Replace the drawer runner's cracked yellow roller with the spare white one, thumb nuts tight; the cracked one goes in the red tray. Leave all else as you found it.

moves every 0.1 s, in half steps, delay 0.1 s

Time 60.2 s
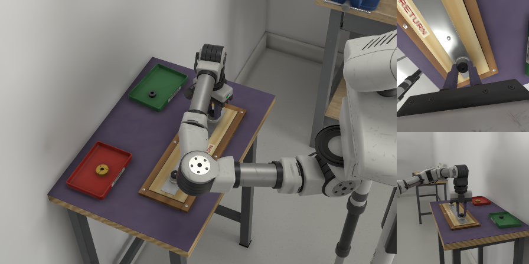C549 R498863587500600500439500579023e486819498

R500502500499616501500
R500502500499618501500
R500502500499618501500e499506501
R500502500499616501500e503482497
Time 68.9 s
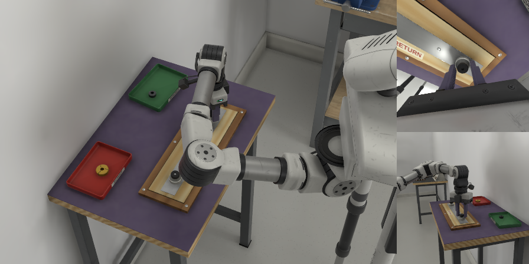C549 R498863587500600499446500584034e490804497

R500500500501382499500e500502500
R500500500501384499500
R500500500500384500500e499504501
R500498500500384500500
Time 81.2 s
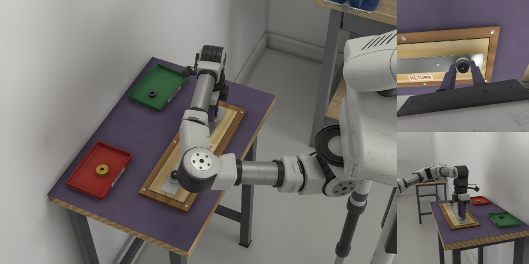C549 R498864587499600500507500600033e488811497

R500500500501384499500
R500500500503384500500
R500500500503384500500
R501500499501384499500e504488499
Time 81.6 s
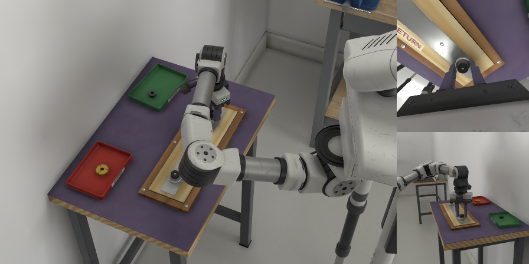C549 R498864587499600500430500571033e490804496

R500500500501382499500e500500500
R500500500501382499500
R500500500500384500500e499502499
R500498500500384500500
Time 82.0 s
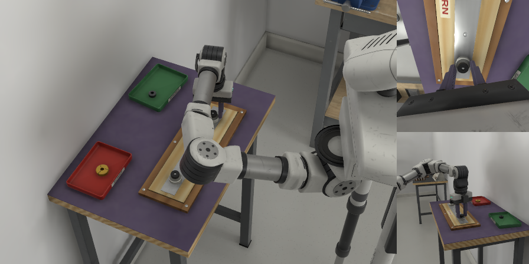C549 R498864587500600500400500493033e490803496

R499500501501384499500e499504501
R500500500500384500500e499504499
R500500500500384500500
R500500500500384500500e500500500
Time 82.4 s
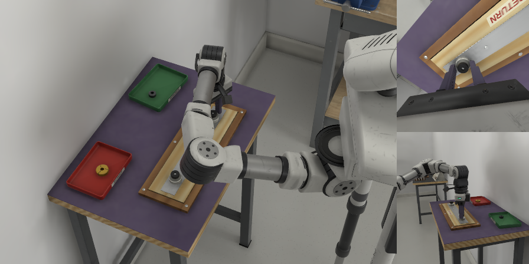C549 R498864587500600500439500420033e491802497

R500500500501384501500e499504499
R500502500503384500500e496512498
R500500500501384499500e499504499
R500500500501384499500
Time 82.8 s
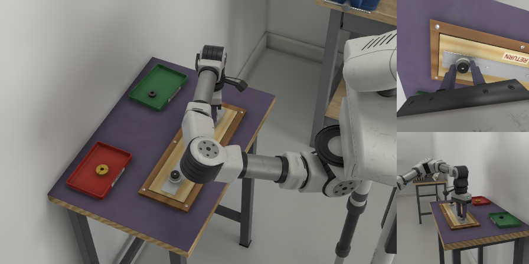C549 R498864587500600500520500402033e490804496

R500500500500390500479e510472502
R501498499500430500500
R500500500500474500500
hold
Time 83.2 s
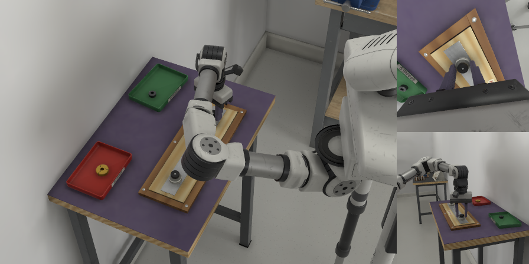C549 R498864587500600500574500433024e492800496

hold
hold
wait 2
R500500500500546500500
R500500500500592500500
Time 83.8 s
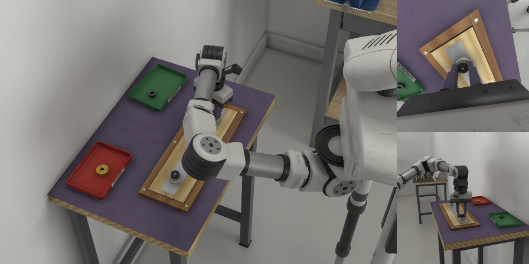C549 R498864587500600500572500431024e491801496

R500500500499610501500
R500500500499612501500
R500500500499612501500
R500500500500612500500e490536501
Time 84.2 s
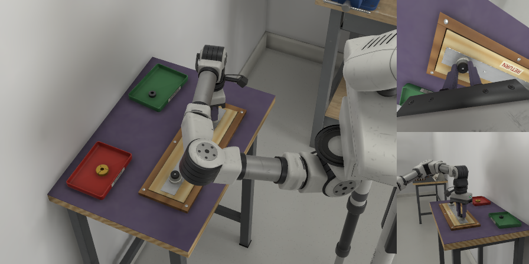C549 R498864587499600500500500400024e489807496

R500500500499612499500
R500500500497612500500
R500500500499612501500
R500500500499612501500
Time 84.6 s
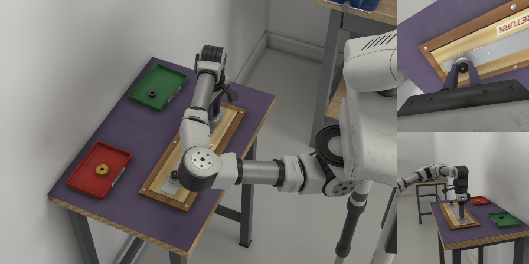C549 R498864587500600500427500432024e487814497

R500500500499612501500
R500500500499612501500e494528505
R500500500499612501500
R500500500499612501500e501492501
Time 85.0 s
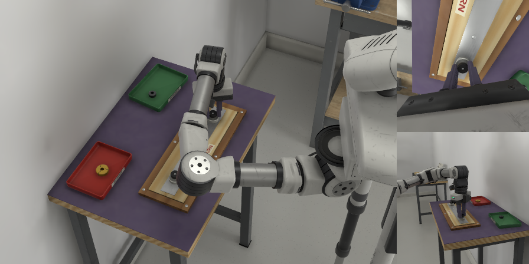C549 R498864587500600500400500507024e486820498

R500500500499612501500
R500500500500612503500
R500500500500612503500e499508501
R500500500499612501500e503482497
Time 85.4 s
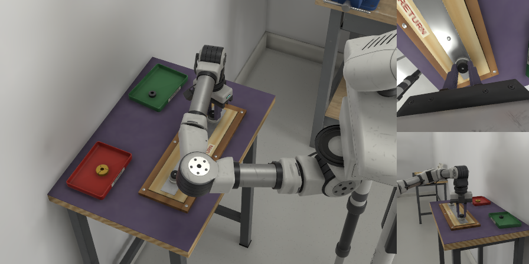C549 R498864587500600500438500578024e486819498

R500500500499614501500
R500500500499612501500
R500500500499604501500
R500500500499592501500e502488496
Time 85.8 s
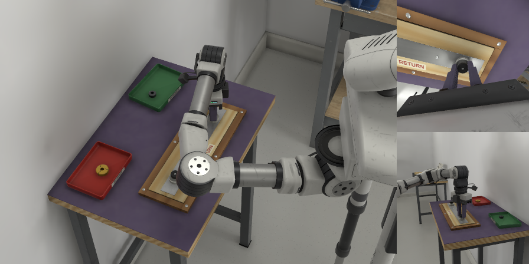C549 R498864587500600500514500599024e486820498

R500500500499578501500e503480495
R500500500499566501500
R500500500500554500500
R500500500500544500500
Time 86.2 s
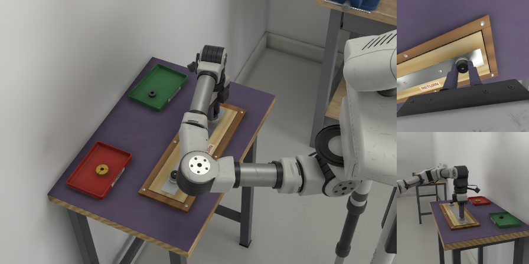C549 R498864587499600500563500577024e486819498

R500500500500534500500
R500500500500528500500
hold
R500500500500508500500
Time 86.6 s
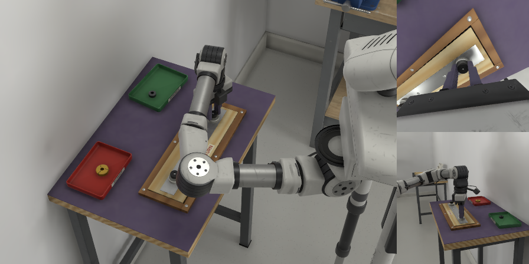C549 R498864587500600500579500562024e486820498

hold
hold
R499500499499504501517
hold
R499500499500502500500
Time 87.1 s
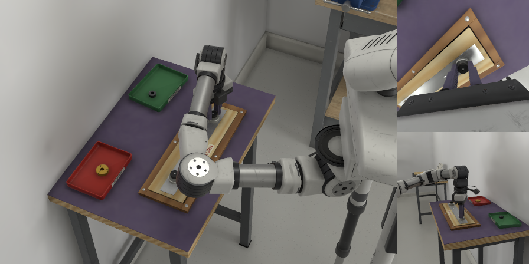C549 R498864587499600500579500561024e486820498

hold
hold
hold
R501494501
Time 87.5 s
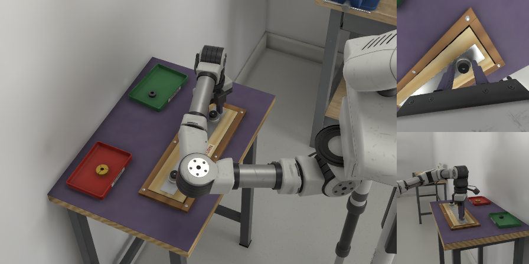C549 R498864587500600500580500560041e486820498

R501484501
R501464499e507462499
R501442499e514432498
R500422500500500500540e517430501
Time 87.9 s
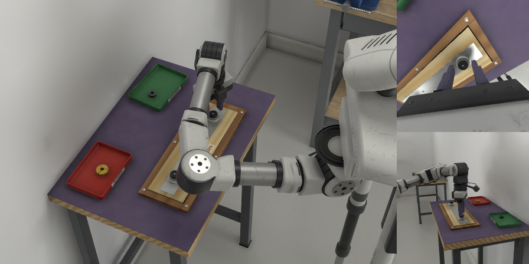C549 R498857587499600500580500560041e488812498

R501412501500500500540
R503414500500500500540
R501426499500500500540
R500446500500500500540
